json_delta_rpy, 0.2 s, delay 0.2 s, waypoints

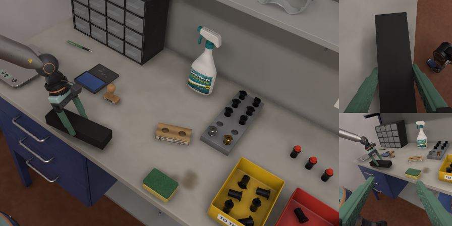R 406 -107 278, 4 96 -28, 94 -13 -31, 80. L 270 481 52, 32 -24 -92, -57 -82 1, 60. Camera 342 -280 917, 20 66 -72, 98 -18 11

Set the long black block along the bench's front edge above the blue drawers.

{"right": {"position": {"x": -0.3, "y": -0.3, "z": 0.0}}, "left": {"position": {"x": -2.8, "y": 5.9, "z": 11.4}, "rotation": {"roll": 0.2, "pitch": -0.6, "yaw": -0.5}, "grip": 0.62}}
